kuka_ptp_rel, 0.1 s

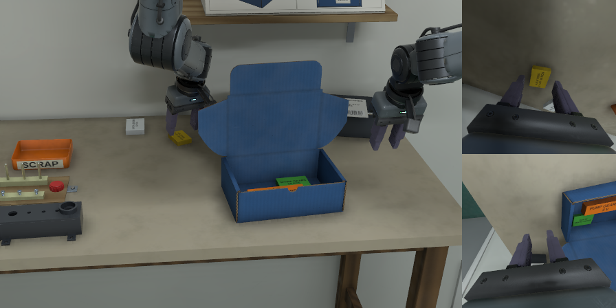R joints -55 21 -25 124 27 -45 5, 137 -201 151, 34 0 -94, -2 100 0, 32. L joints 8 4 -25 64 11 -56 35, 492 176 46, 30 11 -95, -33 94 0, 57. Torso joints 684. Base. Camera -969 351 746, 87 -18 -47, -19 -98 2

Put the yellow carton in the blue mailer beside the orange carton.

L: PTP_REL {A1 0.81, A2 -0.41, A3 0.65, A4 -2.78, A5 -1.03, A6 2.47, A7 0.01}
L: GRIP(53.8)
